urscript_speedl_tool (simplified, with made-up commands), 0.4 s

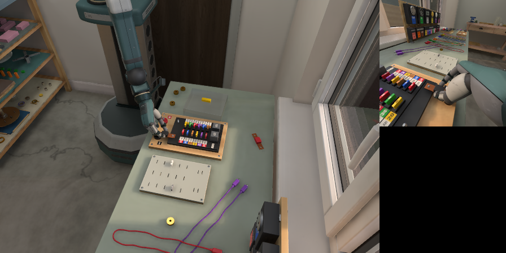R -104 786 702, 54 83 -11, -22 1 -98, 7, tips 16 32 125, 15 63 125, 7 44 65. Base. Camera 1533, 0 73 68, 100 1 0

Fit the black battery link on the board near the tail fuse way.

speedl(in_tool([-0.011, 0.000, 0.017, 0.00, 0.00, 0.00]), a=5)
rq_move(255)
set_thumb([0.000, 0.000, 0.000])
set_index([0.000, 0.000, 0.000])
set_middle([0.000, 0.000, 0.000])
set_base([0.000, 0.000, 0.000])
